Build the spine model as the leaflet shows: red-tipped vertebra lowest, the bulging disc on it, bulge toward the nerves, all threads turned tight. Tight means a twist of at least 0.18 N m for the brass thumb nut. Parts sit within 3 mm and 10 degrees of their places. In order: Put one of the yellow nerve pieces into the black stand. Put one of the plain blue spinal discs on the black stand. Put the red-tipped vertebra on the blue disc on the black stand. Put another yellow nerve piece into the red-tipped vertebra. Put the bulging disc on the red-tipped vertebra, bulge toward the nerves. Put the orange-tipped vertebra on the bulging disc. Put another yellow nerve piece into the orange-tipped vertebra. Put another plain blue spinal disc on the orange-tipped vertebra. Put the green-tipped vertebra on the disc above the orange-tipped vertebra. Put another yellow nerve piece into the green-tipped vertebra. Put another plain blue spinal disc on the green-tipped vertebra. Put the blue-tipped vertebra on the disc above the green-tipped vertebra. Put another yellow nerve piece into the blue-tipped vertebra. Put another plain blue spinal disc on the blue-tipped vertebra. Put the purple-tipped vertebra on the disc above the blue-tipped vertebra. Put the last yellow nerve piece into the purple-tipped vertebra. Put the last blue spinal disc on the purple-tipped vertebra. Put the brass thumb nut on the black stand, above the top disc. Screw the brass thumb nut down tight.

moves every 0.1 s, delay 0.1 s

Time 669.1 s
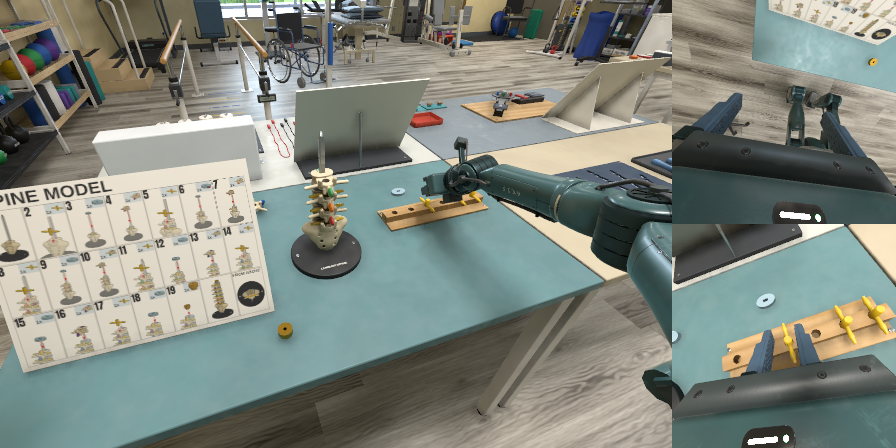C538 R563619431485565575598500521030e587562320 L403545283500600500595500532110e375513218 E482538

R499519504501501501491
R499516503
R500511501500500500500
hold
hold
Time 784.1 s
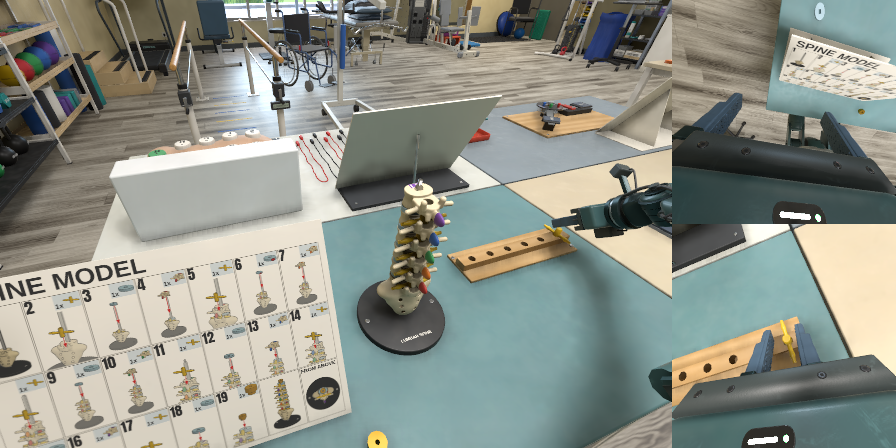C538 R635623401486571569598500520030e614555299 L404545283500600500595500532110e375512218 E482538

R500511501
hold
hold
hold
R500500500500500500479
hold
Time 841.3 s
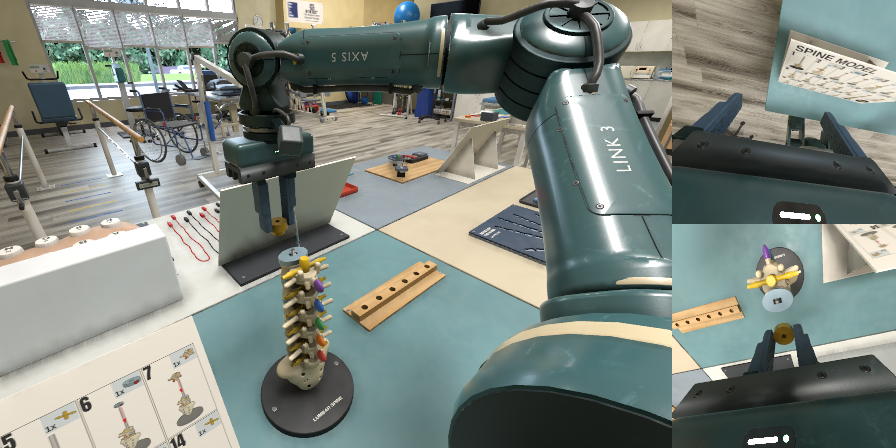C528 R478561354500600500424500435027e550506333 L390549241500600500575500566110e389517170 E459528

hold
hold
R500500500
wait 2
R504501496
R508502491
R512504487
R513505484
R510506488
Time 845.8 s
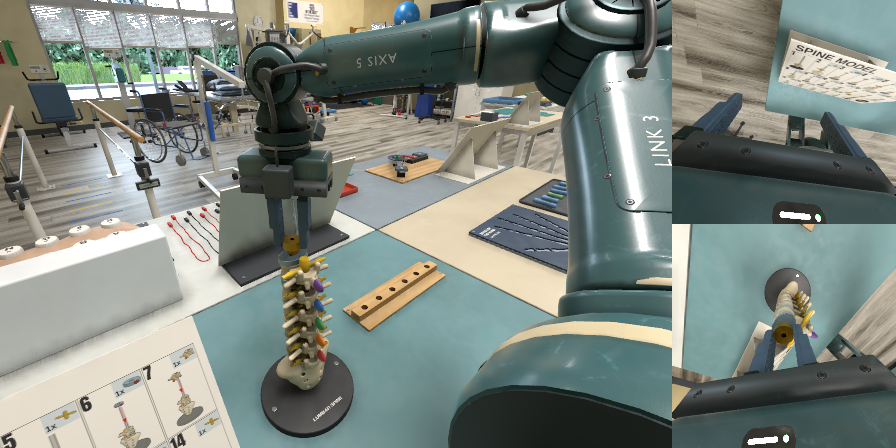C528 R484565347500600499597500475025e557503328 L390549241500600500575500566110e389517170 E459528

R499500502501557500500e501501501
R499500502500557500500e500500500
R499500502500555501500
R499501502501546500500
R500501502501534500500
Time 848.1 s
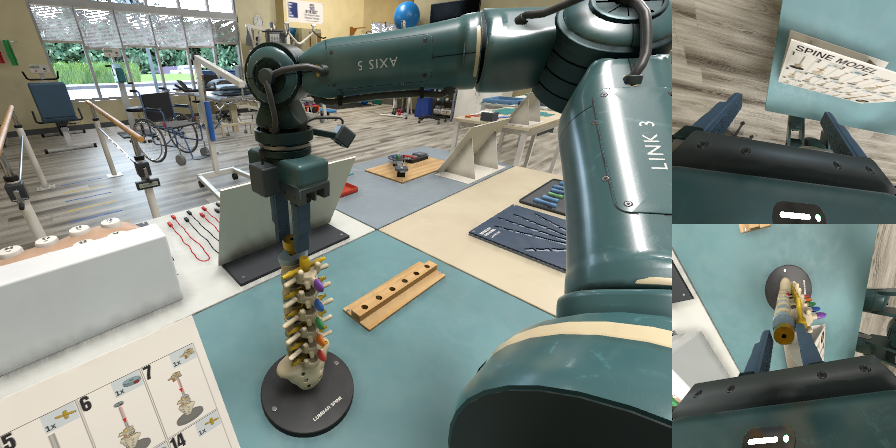C528 R484565347500600500577500436033e557505330 L390549241500600500575500566110e389517170 E459528

R500500500500442500500
R500500500500442500500e502512508
R500500500501442500500
R501501500500442500500
R500500500500442500500e501511506
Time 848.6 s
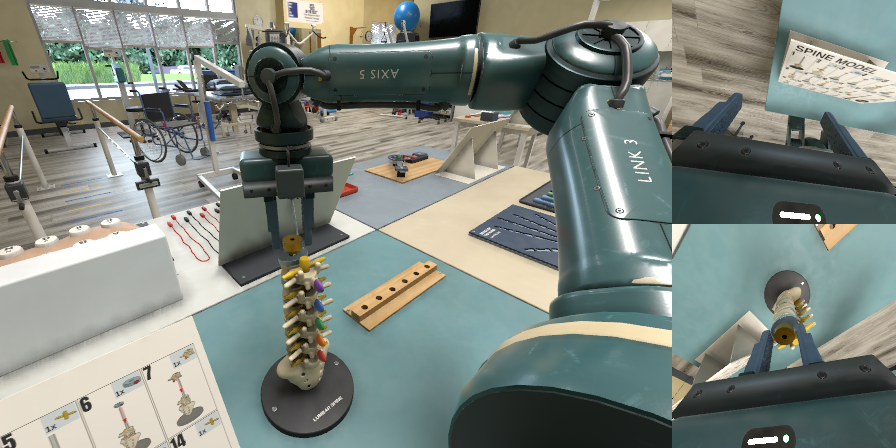C528 R484565347500600500594500534033e558511334 L390549241500600500575500566110e389517170 E459528

R500500500500442500500
R500500500500443500500
R500500500500442500500e500509505
R500500500500442500500
R500500500500442500500
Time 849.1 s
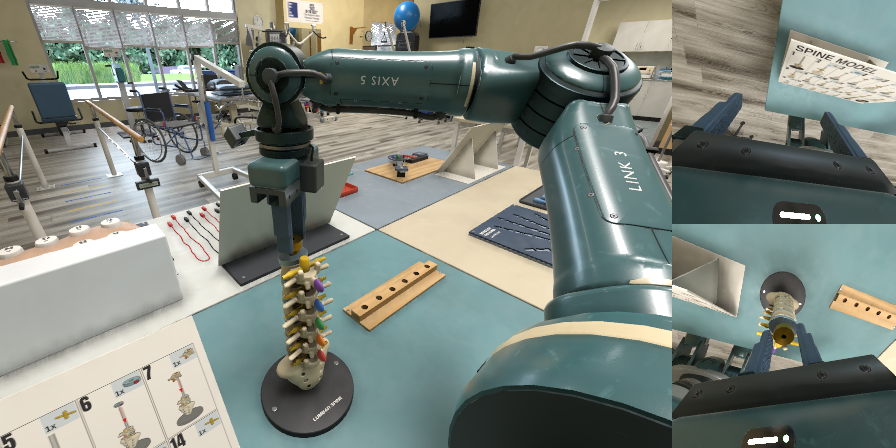C528 R484565347500600500519500598033e558515336 L390549241500600500575500566110e389517170 E459528

R500500500500442500500
R500500500500442500500
R500500500500442500500
R500500500501443500500e500496498
R500500500501443500500
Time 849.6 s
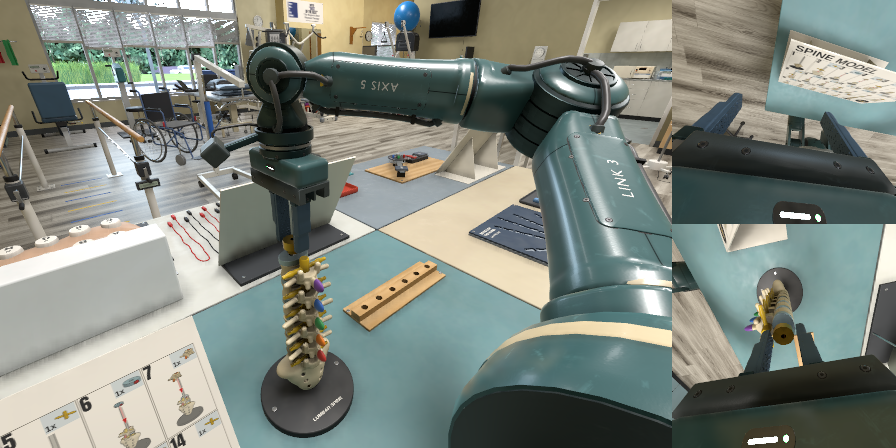C528 R484565347500600499425500566033e558518338 L390549241500600500575500566110e389517170 E459528

R500500500500442500500
R500501500500442499500e499499500
R500500501500442499500
R500499500500444500500
R500500500500451500500e500499499
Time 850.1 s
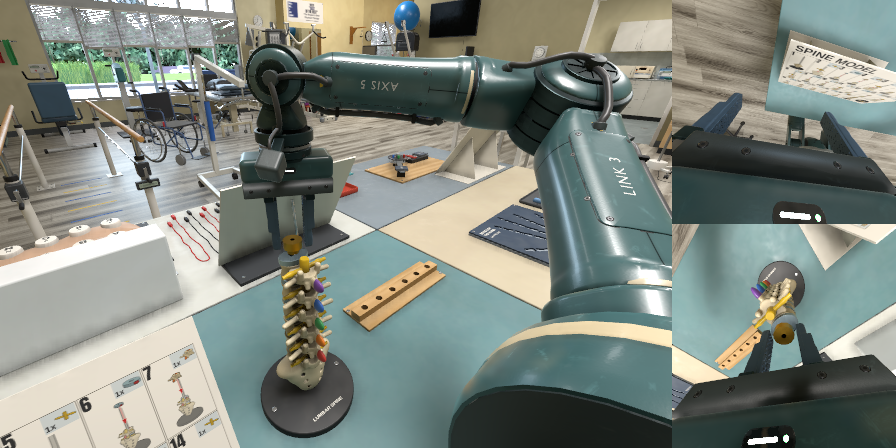C528 R484565347500600500405500469033e558517337 L390549241500600500575500566110e389517170 E459528

R500500500500461500500
R500500499500477500500
hold
hold
R500500500500500500494
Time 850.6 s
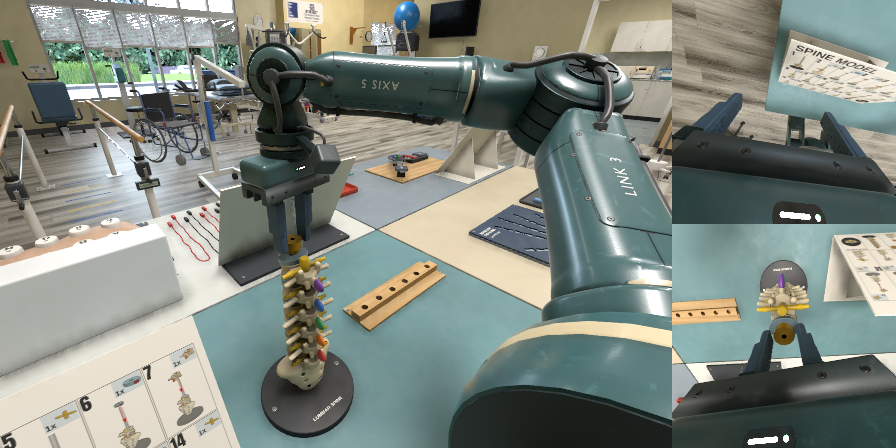C528 R484565347500600500437500423033e559517337 L390549241500600500575500566110e389517170 E459528

hold
R500500500500500500494
R500500500500500500494
R500500501
hold
R500500501500502500494
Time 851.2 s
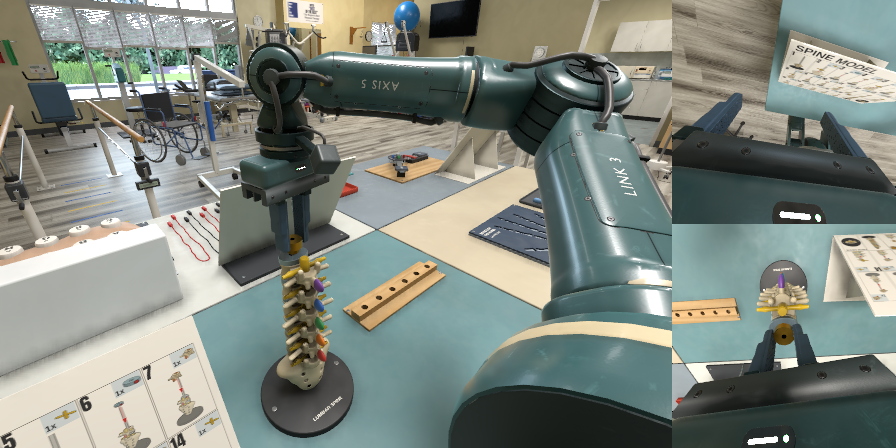C528 R484565347500600500437500422025e559517337 L390549241500600500575500566110e389517170 E459528

R500500501500511500500
R500500501500523500500
R500500501500538500500
R500500501500549500500
R500500501500555500500e499492496
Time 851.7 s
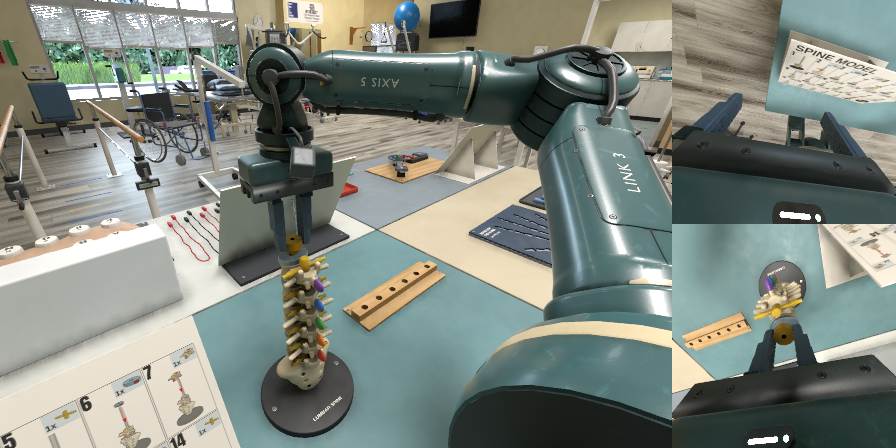C528 R484565347500600500412500453025e559515336 L390549241500600500575500566110e389517170 E459528

R500500501500556500500
R500500501500556500500
R500500500500555500500e499492495
R500500500500556500500
R500500500500555500500
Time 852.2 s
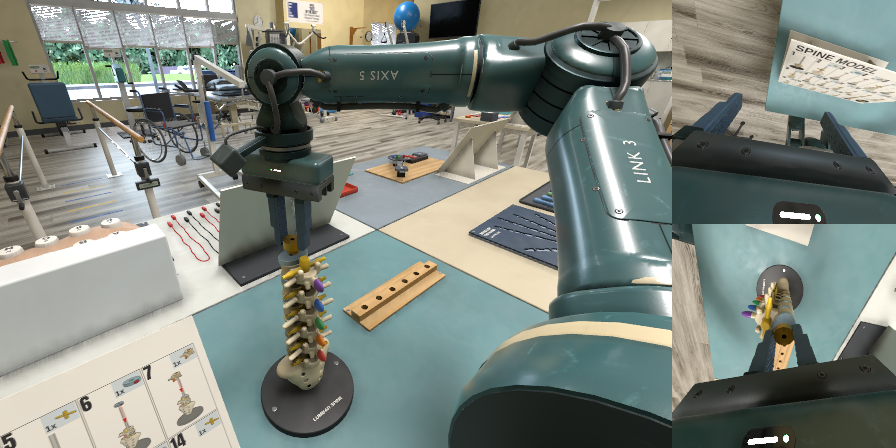C528 R484565347500600500412500548025e558511334 L390549241500600500575500566110e389517170 E459528

R500500500500555500500
R500500500500555500500e499491494
R500500500500555500500
R500500500500555501500
R499500500500555501500
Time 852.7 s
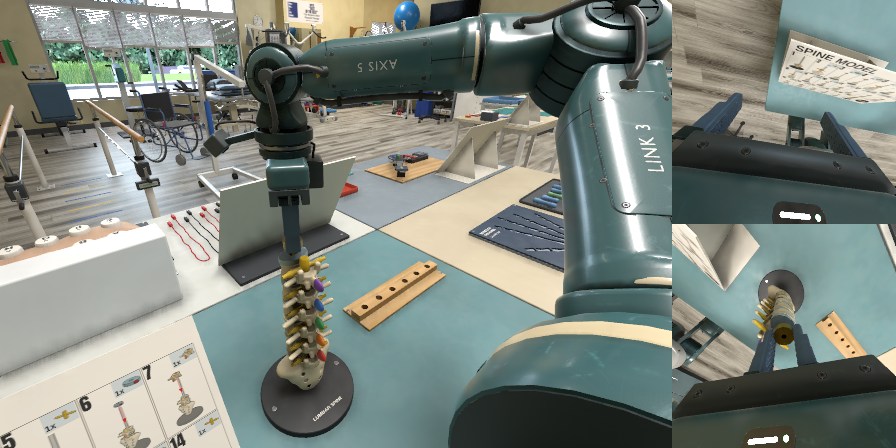C528 R484565347500600499492501600025e557505330 L390549241500600500575500566110e389517170 E459528

R499500500500555500500e499496497
R500500500500555500500e499498499
R500500500500555500500e501501501
R500500500500556500500e500500500
R500500500500555500500e500502502
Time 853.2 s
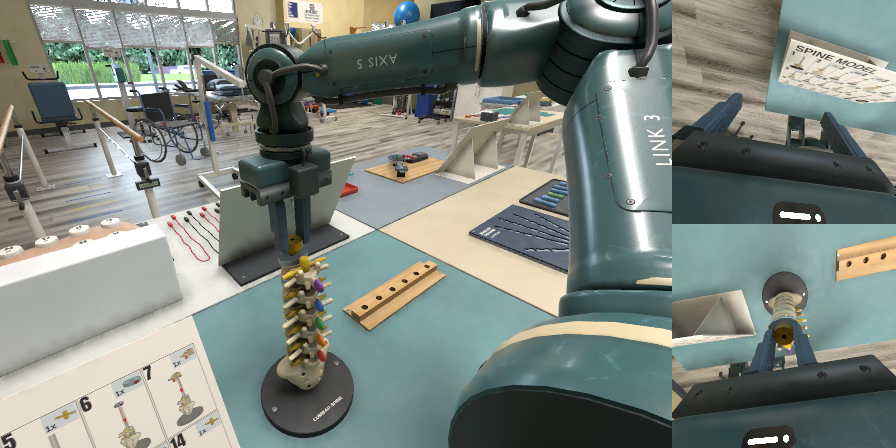C528 R484565347500600500579500561025e557502328 L390549241500600500575500566110e389517170 E459528

R499500500500555500500e500499500
R499500500500555500500e500500500
R499500500500556500500e499498498
R500500500500556501500e501500500
R500500500500555501500e501502501
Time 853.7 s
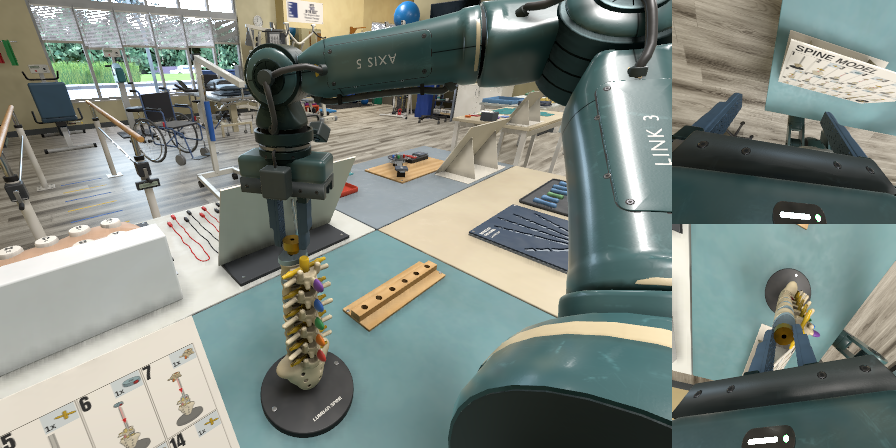C528 R484565347500600500594500467025e557502328 L390549241500600500575500566110e389517170 E459528

R500500500500555500500e500501501
R499500500500555500500
R499500500500553501500
R499500500500544501500e497490492
R500500500500532500500
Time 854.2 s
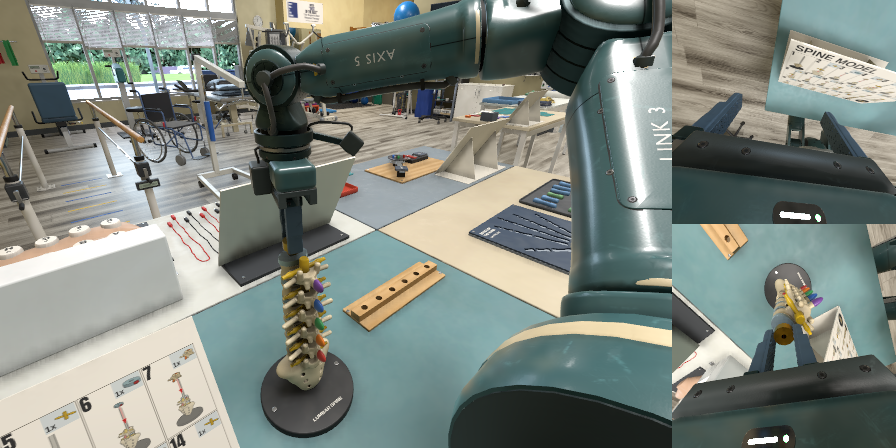C528 R484565347500600500535500406025e556500326 L390549241500600500575500566110e389517170 E459528

R500500500500518500500
hold
hold
hold
R499500500500500500510
R499500500500500500508
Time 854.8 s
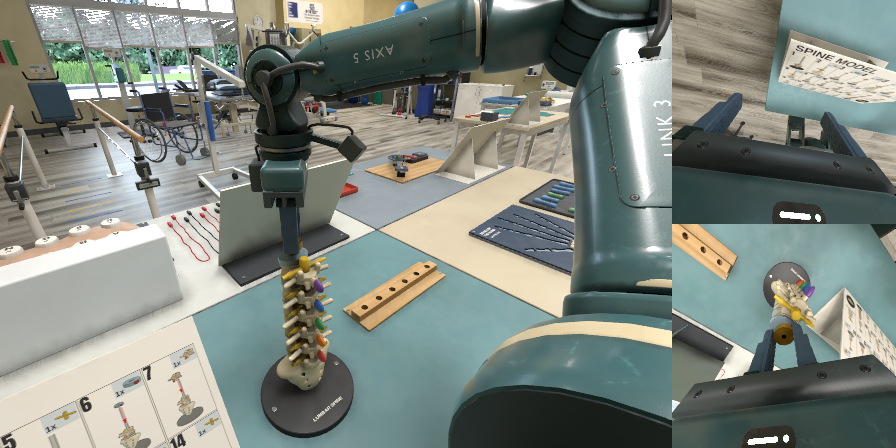C528 R484565347500600500505500400025e555498325 L390549241500600500575500566110e389517170 E459528

hold
hold
R501500500500492500500
R501500500500478500500
R500500500500463500500
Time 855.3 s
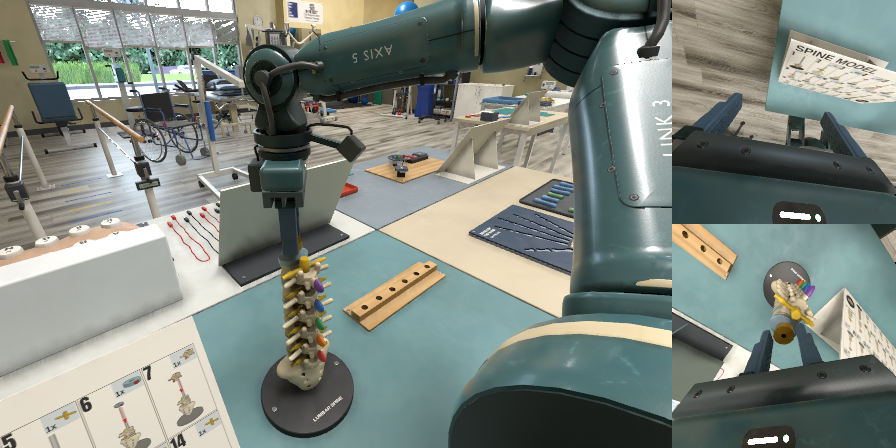C528 R484565347500600500508500400033e555498325 L390549241500600500575500566110e389517170 E459528

R500500500500452500500e505514511
R500501501500446500500
R500501501500443500500
R500500500500442500500e504514509
R500500500500442500500
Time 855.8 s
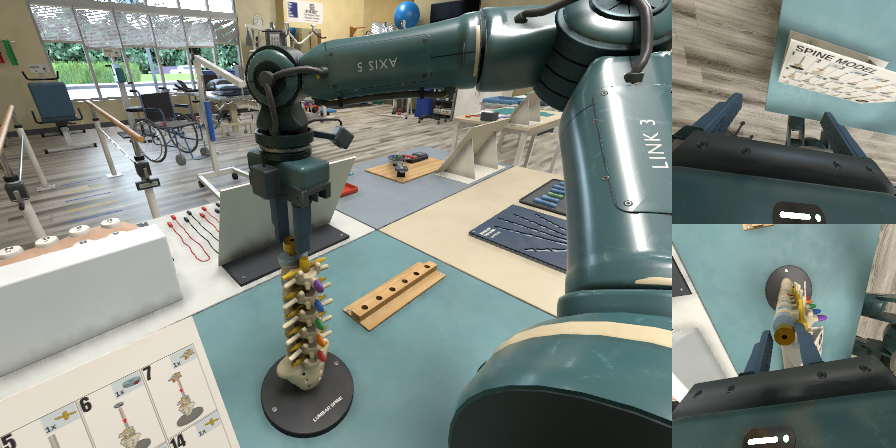C528 R484566347500600500580500440033e557504329 L390549241500600500575500566110e389517170 E459528

R500500500500442500500
R500500500500442500500e502511507
R500500500501442500500
R500500500500442500500e502512507
R500500500500443500500
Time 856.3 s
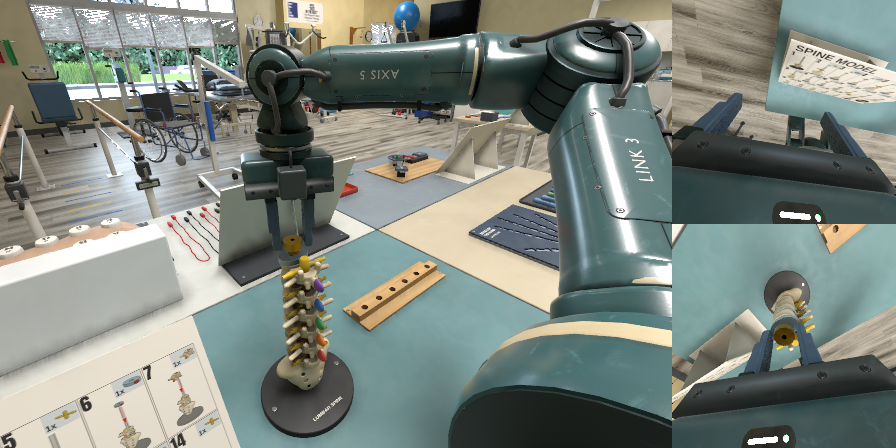C528 R484565347500600500592500539033e558510333 L390549241500600500575500566110e389517170 E459528

R500500500500443500500
R500500500501442500500e500509505
R500500500500442500500
R501501500500442499500
R500500500500442500500e499509505
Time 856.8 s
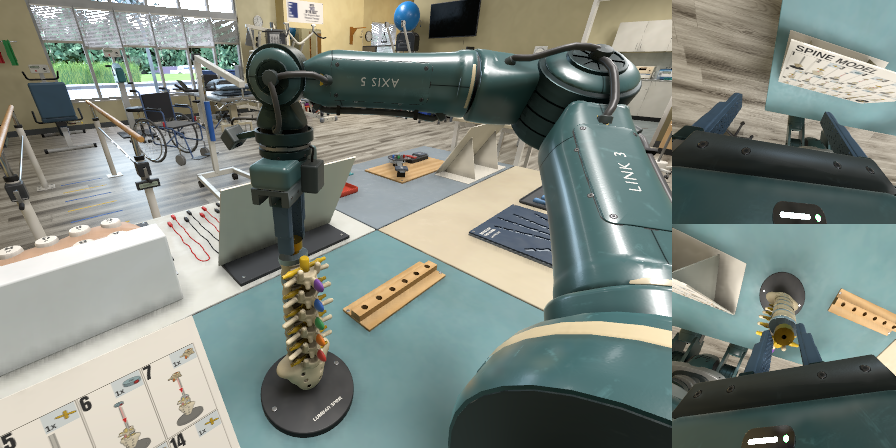C528 R484565347500600500514500599033e559515336 L390549241500600500575500566110e389517170 E459528

R500500500500442500500e500504502
R500500500500442500500
R500499500500442500500
R500500500500443499500e499499500
R500500500500442500500
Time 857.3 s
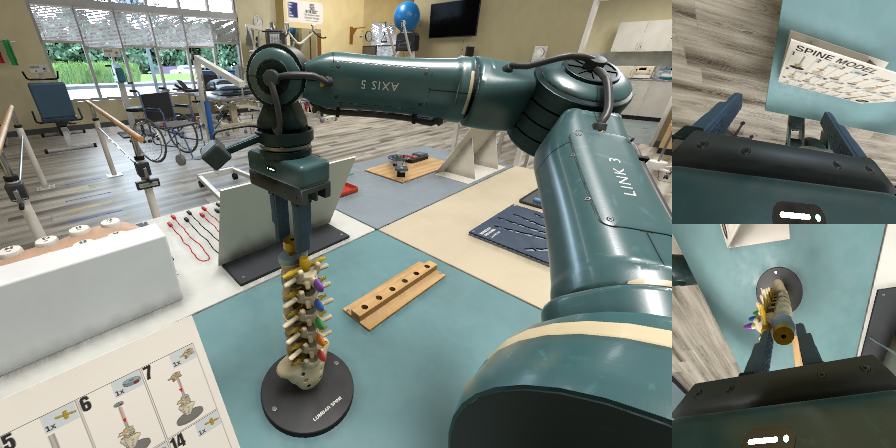C528 R484565347500600500421500562033e559517337 L390549241500600500575500566110e389517170 E459528

R499500500500442500500
R500501500500442500500e500500500
R500500500500442500500
R500499500500447500500
R500500500500455500500
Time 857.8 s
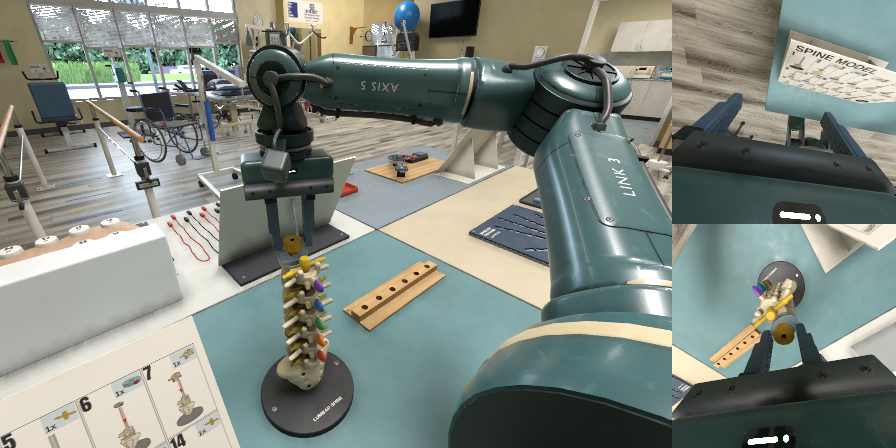C528 R484565347500600500407500464033e559517337 L390549241500600500575500566110e389517170 E459528

R500500500501469500500
hold
R500500500500496500500
hold
R500500500500500500494
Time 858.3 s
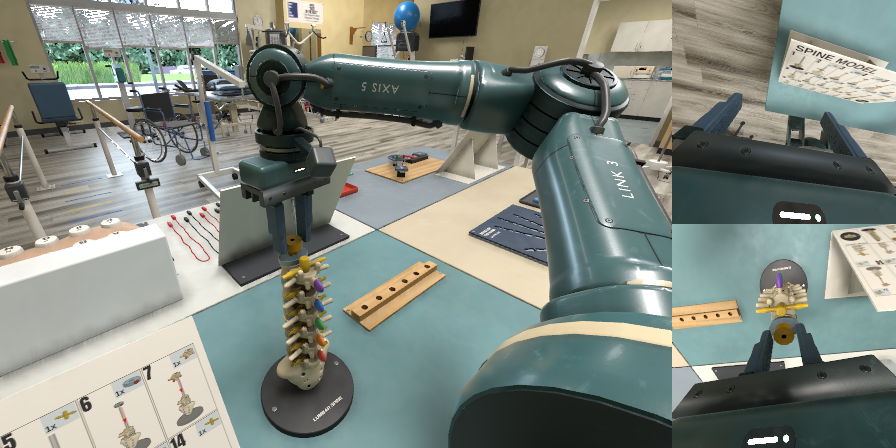C528 R484565347500600500433500426033e559518338 L390549241500600500575500566110e389517170 E459528

R500500500
R500500500500501500494
hold
R500500500500500500494
hold
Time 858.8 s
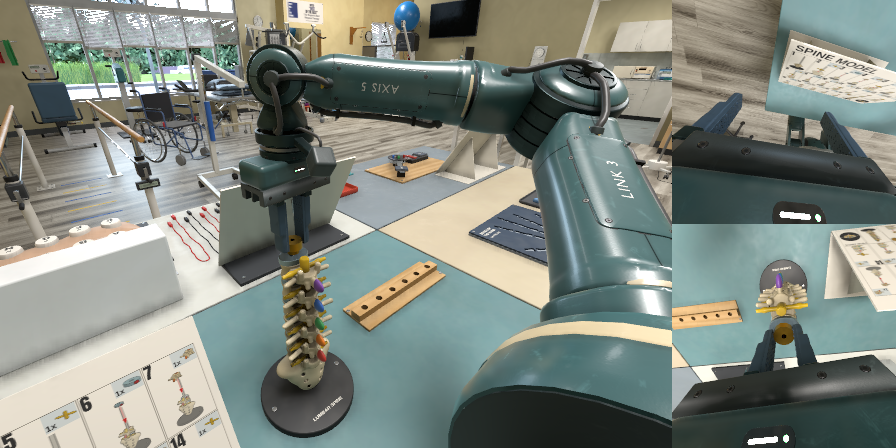C528 R484565347500600500433500426026e559518338 L390549241500600500575500566110e389517170 E459528

R500500500500508500500
R500500500500522500500
R500500500500537500500
R500500500500549500500e500496498
R500500500500555500500
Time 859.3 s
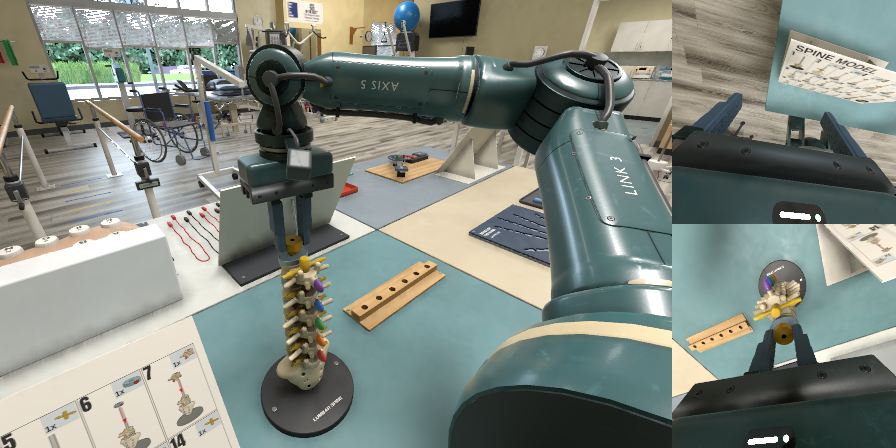C528 R484565347500600500410500456025e559517337 L390549241500600500575500566110e389517170 E459528

R500500500500558500500
R500500500500558501500
R500500500500558501500e500493496
R500500500500558501500
R500500500500558501500
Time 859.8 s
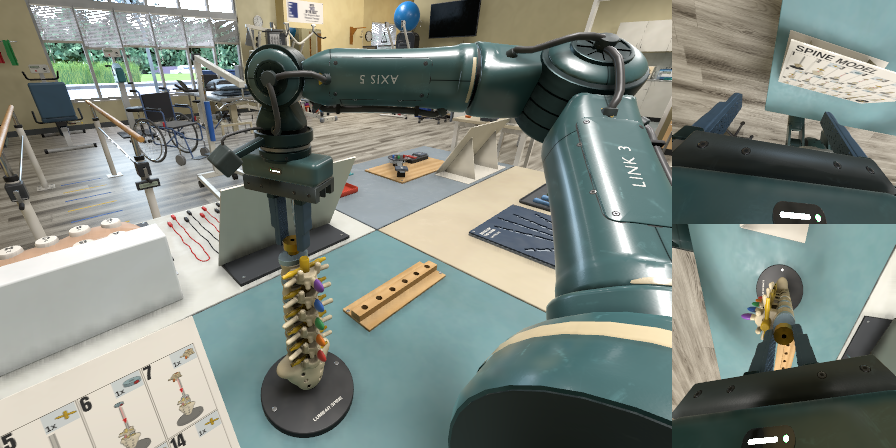C528 R484565347501600500411500545025e558513335 L390549241500600500575500566110e389517170 E459528

R499500500500557501500
R499500500500558501500e499491494
R499500500500558501500
R499500500500558501500
R499500500500558500500e498489493
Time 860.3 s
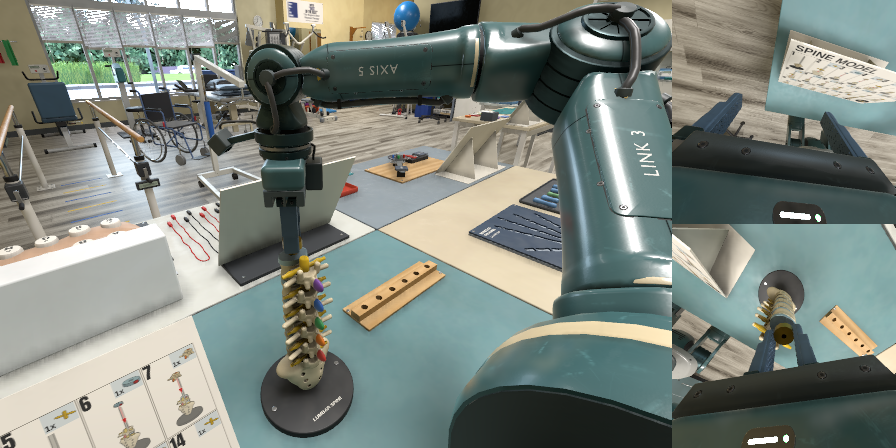C528 R484565347500600500494500600025e558507332 L390549241500600500575500566110e389517170 E459528

R499500500500558500500
R499500501500557501500e499492494
R499500501500557500500e499496497
R499500501500558500500e500499499
R499500501500558501500e500499499
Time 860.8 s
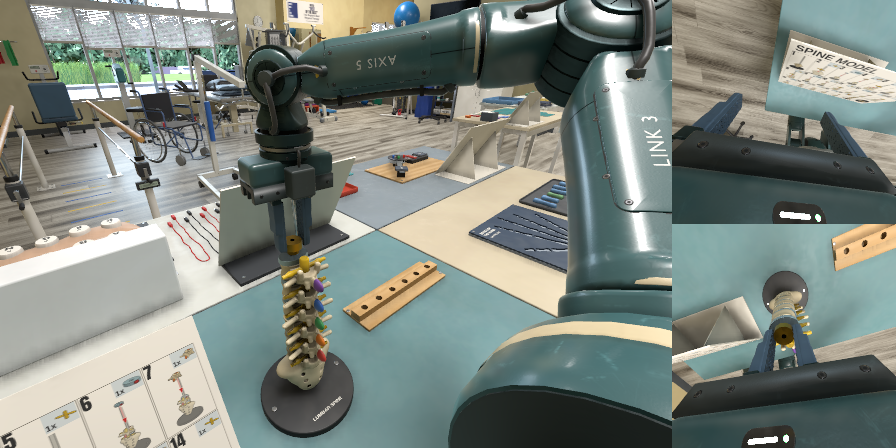C528 R484565347500600499583500556025e557503329 L390549241500600500575500566110e389517170 E459528

R499501501501558500500e501501501
R499501501501558500500e500500500
R499501501500558501500e501501500
R500501501500558501500e500499499
R500501501500558501500e501501501
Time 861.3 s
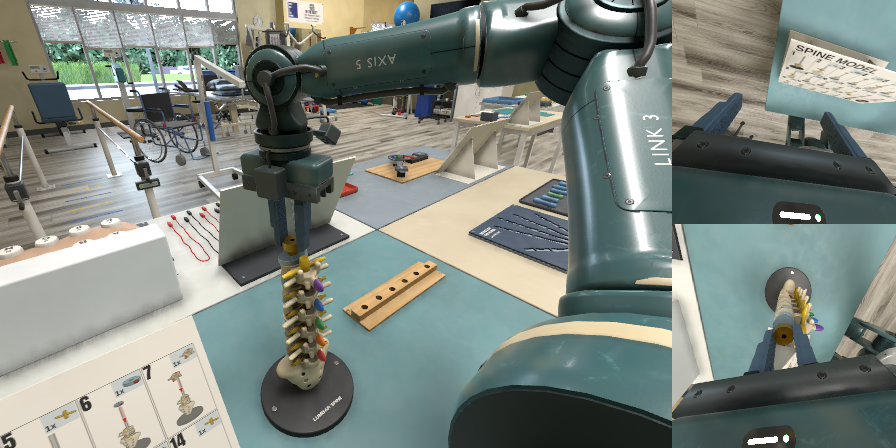C528 R484565347500600500585500448025e556502328 L390549241500600500575500566110e389517170 E459528

R500501501500558501500e500498498
R500501501500553500500
R500501501500546500500
R500500501501532500500e498493495
hold
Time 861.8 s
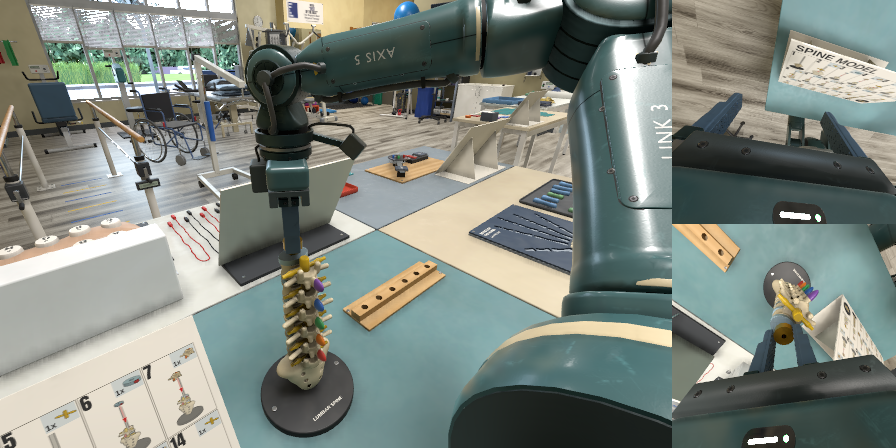C528 R484565347500600500510500401025e556499326 L390549241500600500575500566110e389517170 E459528

R500500500500504500500
hold
hold
R500500500500500500510
R500500500500500500508
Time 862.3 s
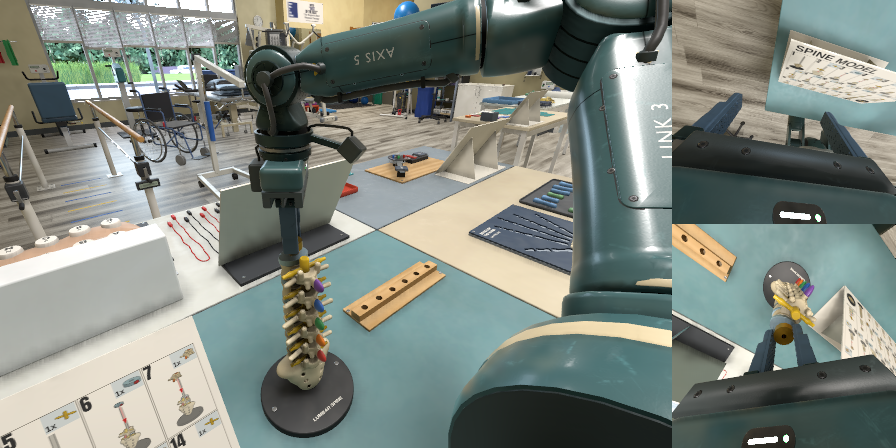C528 R484565347500600500503500400025e555499326 L390549241500600500575500566110e389517170 E459528

hold
hold
R500500500500492500500
R500500500500478500500
R500501500500463500500
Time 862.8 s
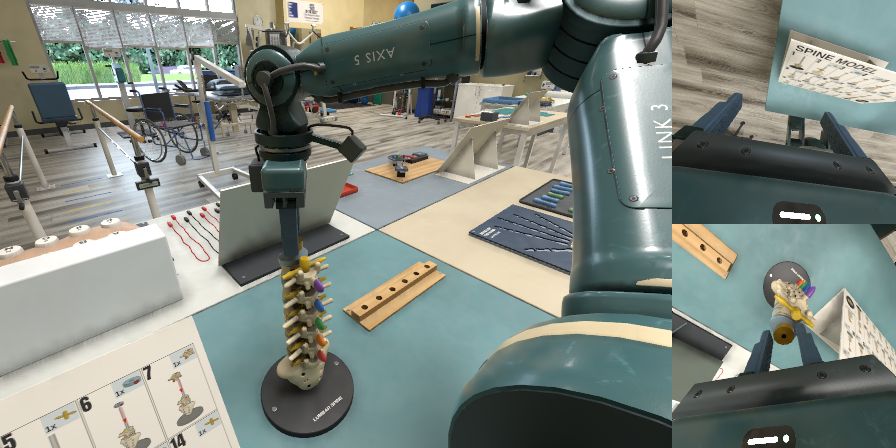C528 R484565347500600500506500400033e556499326 L390549241500600500575500566110e389517170 E459528

R500501501500451500500
R500500500500445500500e505515511
R500500500501443500500
R500500500500442500500
R500500500500443500500e502513508
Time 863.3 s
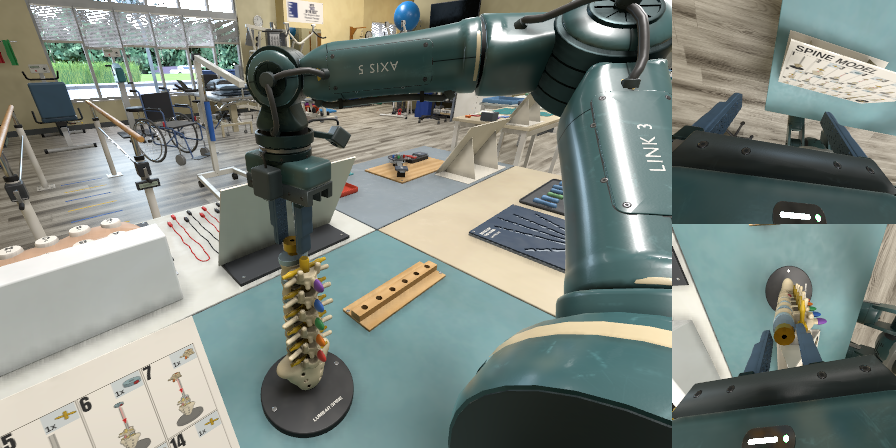C528 R484566347500600500585500447033e557505330 L390549241500600500575500566110e389517170 E459528

R500500500500442500500
R500500500500442500500
R500500500501442500500e501510507
R500501500501443500500
R501501500500443500500
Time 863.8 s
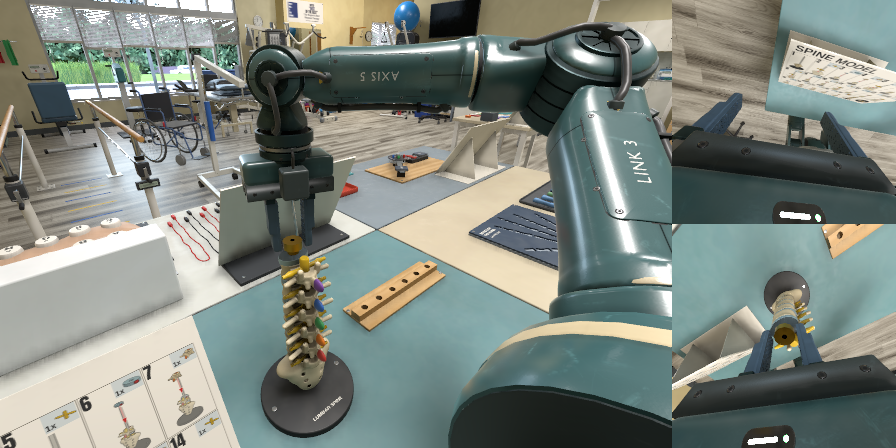C528 R484566347500600500589500546033e558511334 L390549241500600500575500566110e389517170 E459528

R500500500500442499500e500511506
R500499500500442499500
R500500501500442500500
R500500501500443500500e501508504
R500500500500442500500
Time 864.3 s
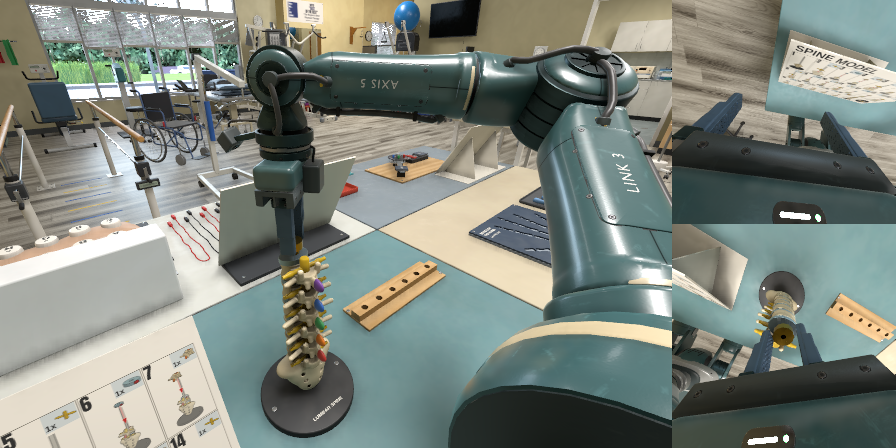C528 R484565347500600500515500599033e559515336 L390549241500600500575500566110e389517170 E459528

R500500500500442500500e500502501
R500500500500442500500
R500500499500443500500
R500501500500442499500e499498499
R500500500500442499500
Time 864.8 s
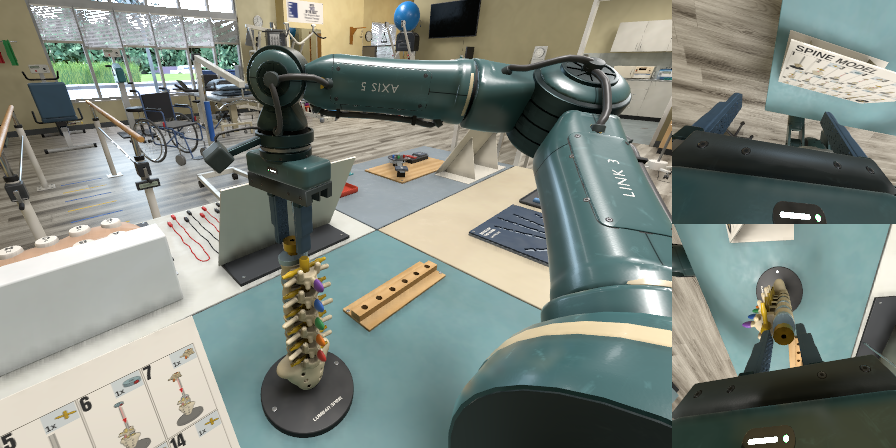C528 R484566347500600500417500555033e559518337 L390549241500600500575500566110e389517170 E459528

R500499500500442500500
R500500500500442500500e501500500
R500501500500442500500
R500500500500447500500
R500500500500455500500
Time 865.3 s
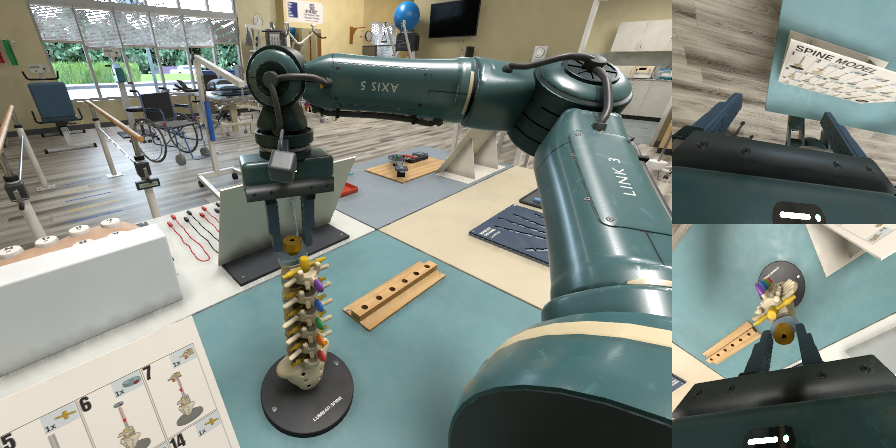C528 R484566347500600500410500457033e559517337 L390549241500600500575500566110e389517170 E459528

R500500500500469500500
R500500500
R500500500500496500500
hold
R500500500500500500494
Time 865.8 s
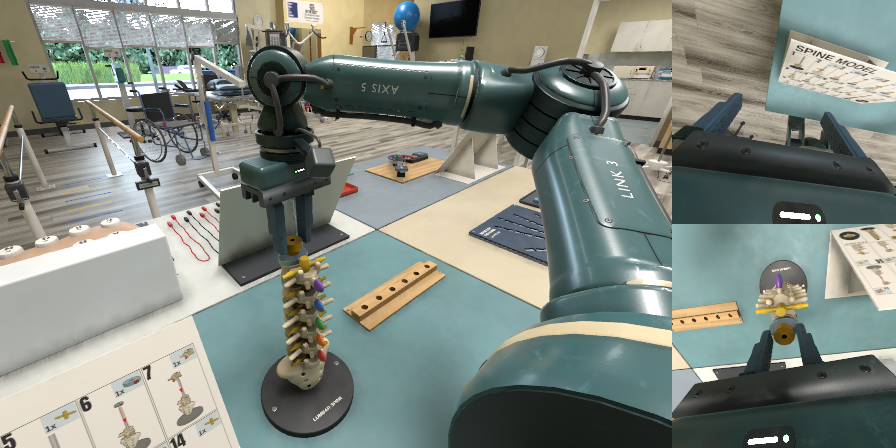C528 R484566347500600500432500427033e559518338 L390549241500600500575500566110e389517170 E459528

hold
R500500500500501500494
hold
R500500501500500500494
hold
R500500500501508500500
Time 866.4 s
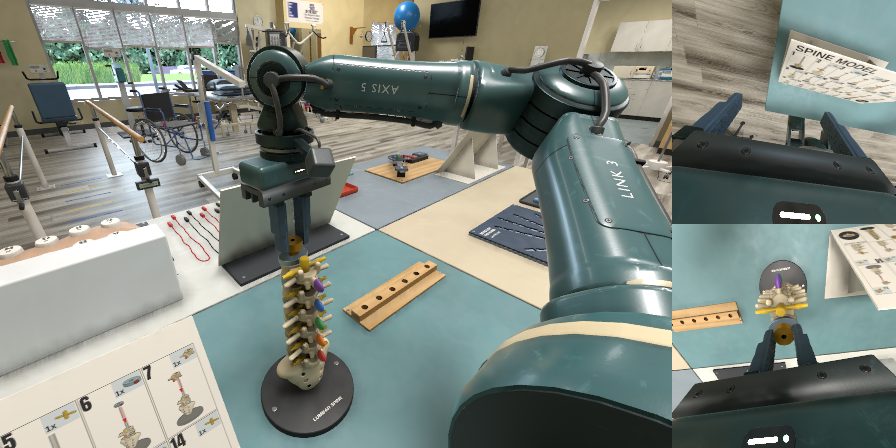C528 R484566347500600500431500427025e559518338 L390549241500600500575500566110e389517170 E459528

R500500500500521500500e500490495
R500500500500536500500
R500500500500548500500
R500500500500555500500
R500500500500558500500e499492496
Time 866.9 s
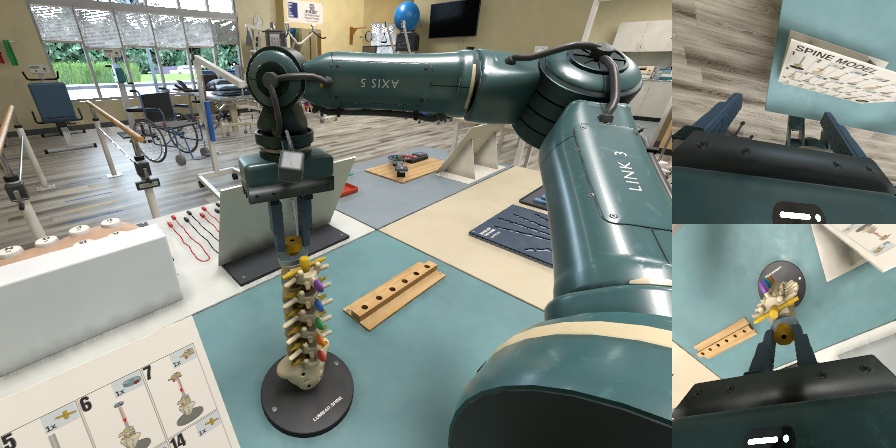C528 R484566347500600500410500457025e559514336 L390549241500600500575500566110e389517170 E459528

R500500500500558500500e499496498
R500500500500558500500
R500500500500558500500e499494496
R500500500500558501500
R499500500500558501500
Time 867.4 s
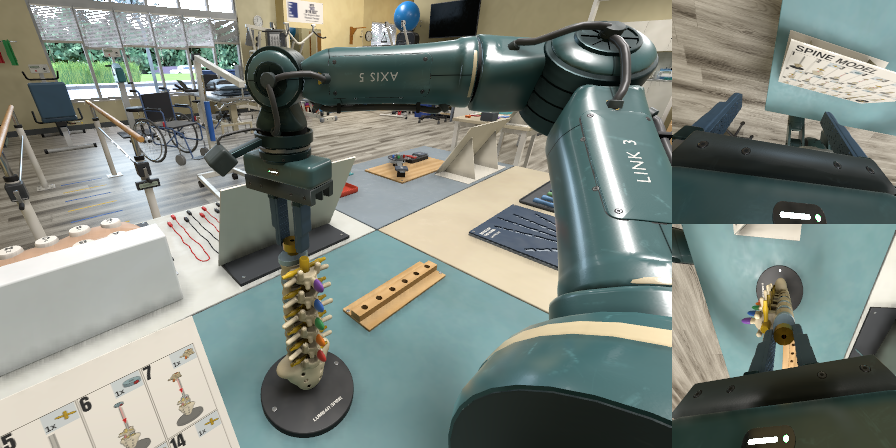C528 R484566347501600500423500563025e558510334 L390549241500600500575500566110e389517170 E459528

R499500500500557500500
R499500500500557500500e498489493
R499500500500558501500
R499500500500558501500
R499500500500558500500e498492494
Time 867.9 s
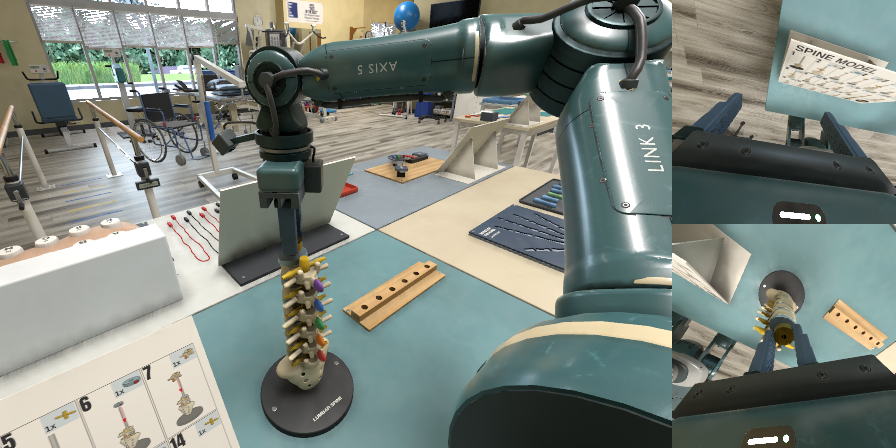C528 R484566347500600500505500600025e557505330 L390549241500600500575500566110e389517170 E459528

R499500500500558500500e500500500
R499500501500558500500e500501501
R499500501500557500500e501501501
R499500501500557501500e500499499
R499500501500558501500e501500500
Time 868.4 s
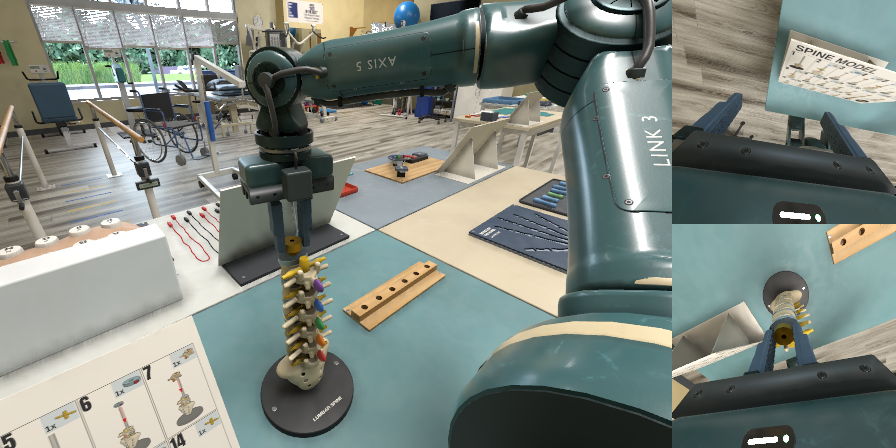C528 R484566347500600500593500537025e557503329 L390549241500600500575500566110e389517170 E459528

R499500501500558500500e501501500
R499500501500558501500e501501501
R499500501500558501500e500499499
R500500501500558500500e500499499
R500500501500558500500
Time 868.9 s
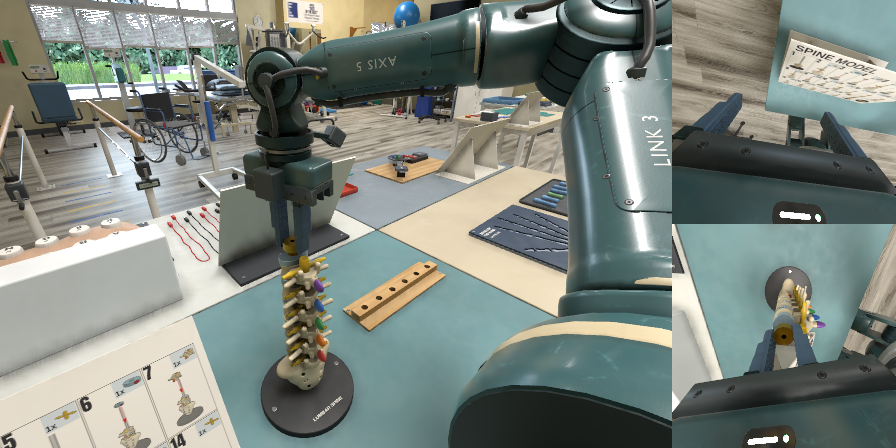C528 R484566347500600500585500447025e557502328 L390549241500600500575500566110e389517170 E459528

R500500501500553500500e497491493
R500500500501544500500
R500500500501530500500
R500500500500515500500
hold
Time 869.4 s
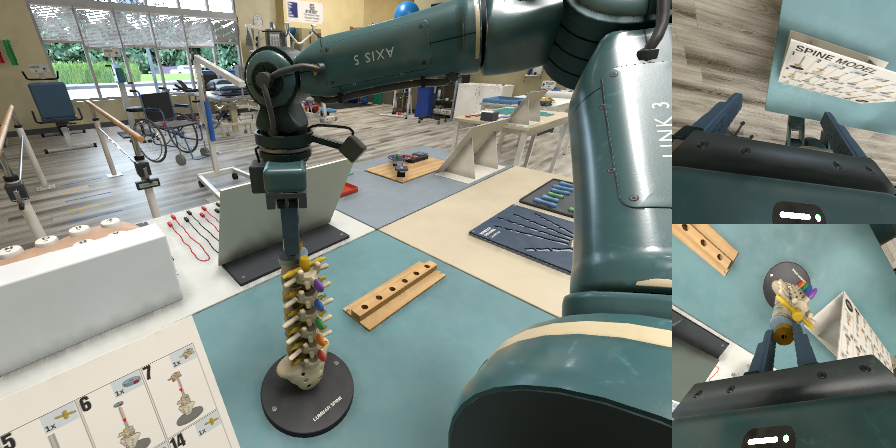C528 R484566347500600500507500400025e555498325 L390549241500600500575500566110e389517170 E459528

hold
R500500500500499500510
R500500500500499500508
hold
hold
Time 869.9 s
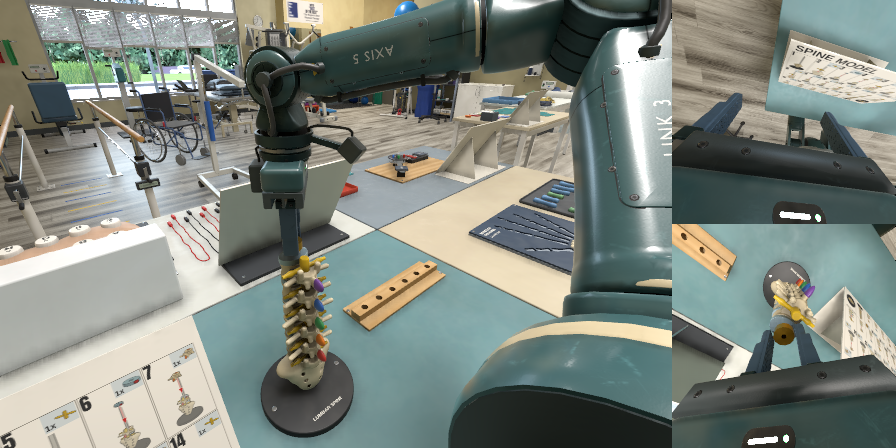C528 R484566347500600500504500400033e555498325 L390549241500600500575500566110e389517170 E459528

R500500500500498500500
R500500500500486500500
R500500500500471500500e504509508
R500500500500457500500
R500501501500448500500
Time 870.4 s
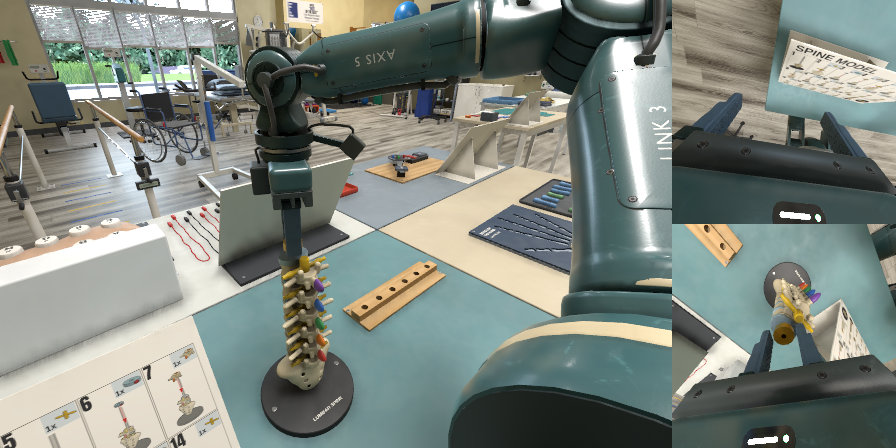C528 R484566347500600500524500403033e556500326 L390549241500600500575500566110e389517170 E459528

R500500500500443500500e504514510
R500500500500442500500
R500500500501442500500
R500500500501443500500e503513508
R500500500500443500500
